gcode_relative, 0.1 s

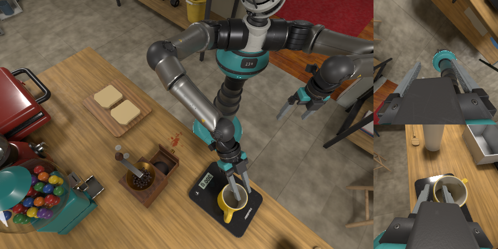R 584 -100 96, 61 34 -71, 50 -87 1, 32. L 345 103 160, 0 0 -100, 0 -100 0, 80. Camera 701 -304 746, -49 5 -87, 4 100 3

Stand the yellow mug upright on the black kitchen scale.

T1 G91 G1 X-9.2 Y-4.3 Z9.4
